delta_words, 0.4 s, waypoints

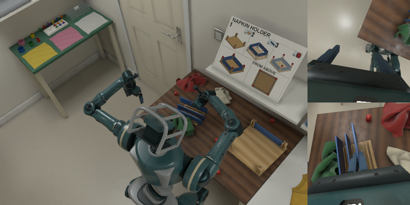R 45 1519 1157, -50 79 36, 57 -1 82, 5. L -328 1411 1159, -1 100 0, 81 0 -59, 110. Base. Camera 2369, -11 78 61, 99 14 0

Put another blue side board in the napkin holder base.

R right 27 up 40 near 25 cw 5 close 5
